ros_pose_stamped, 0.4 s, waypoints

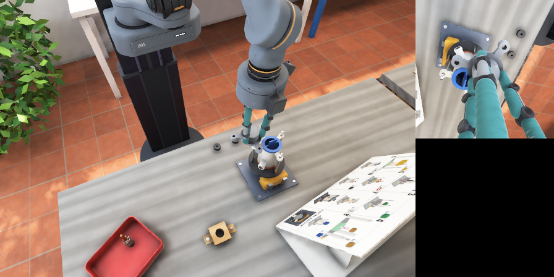R 568 153 1055, -1 -1 -100, -50 -86 1, 40. Base. Camera 894 -88 1581, -55 20 -81, 39 92 -4
pose: {position: {x: 0.5679, y: 0.1532, z: 1.0548}, orientation: {x: 0.965, y: -0.260, z: -0.002, w: 0.006}}
gripper: {position: 0.0402}
base: {forward: 0.0000, left: 0.0000, turn_left: 0.000}

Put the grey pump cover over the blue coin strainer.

pose: {position: {x: 0.5897, y: 0.2105, z: 1.0452}, orientation: {x: 0.966, y: -0.259, z: 0.001, w: 0.001}}
gripper: {position: 0.0305}
base: {forward: 0.0000, left: -0.0002, turn_left: 0.000}
